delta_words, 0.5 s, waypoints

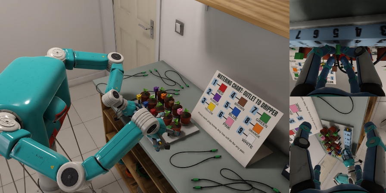R 61 754 796, 29 76 58, -94 12 31, 126, tips 0 -73 123, 72 0 123, 0 72 123, -72 0 123. L -21 932 1109, 68 70 23, -70 53 47, 20, tips 0 16 123, 15 0 123, 0 -17 123, -17 0 123. Base. Camera 1003, 0 59 81, 100 0 0

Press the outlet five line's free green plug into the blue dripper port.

R right 0t500500500i500500500m500500500r500500500 L left 17 up 44 away 20 tipaway 5 cw 6 tipleft 1 open 3t500502500i502500500m500499500r500500500 B500500500
